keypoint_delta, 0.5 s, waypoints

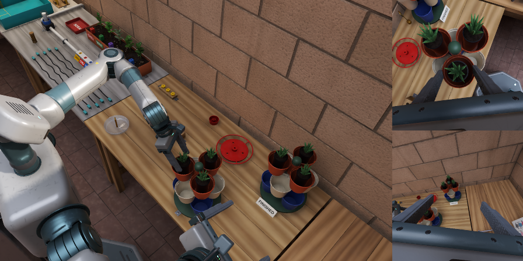R 120 682 287, 57 57 59, 54 29 -79, 128. L -35 1072 756, 36 92 -11, -31 0 -95, 80. Base. Camera 1340, 2 76 65, 100 -2 0

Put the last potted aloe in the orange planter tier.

R499500500501500500501499500 L452413514491501472510501529 B500500500
